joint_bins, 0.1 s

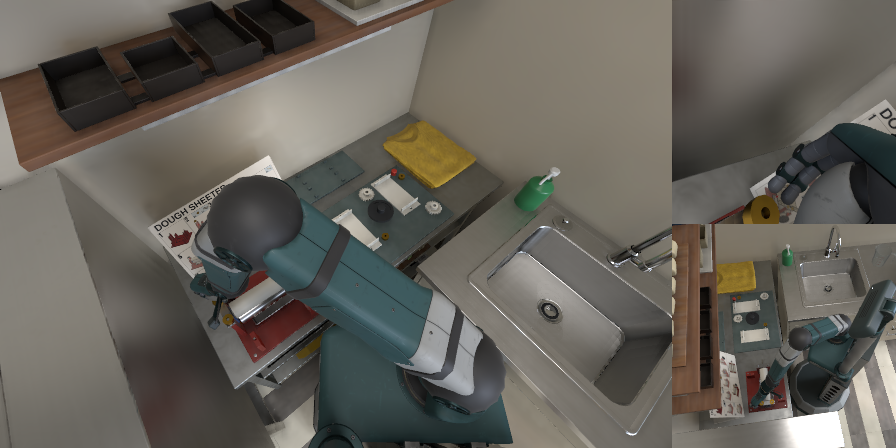R joints -67 48 112 -17 0, 261 506 183, 0 0 -100, 39 92 0, 31, tips 12 23 125, 24 69 125, 6 70 126. Torso joints 884. Base. Camera 10 174 971, 53 1 -85, 1 -100 0

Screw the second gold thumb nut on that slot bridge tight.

127 126 134 124 127 80 128 128 128 128 128 128 128 128 128 128 128 128 128
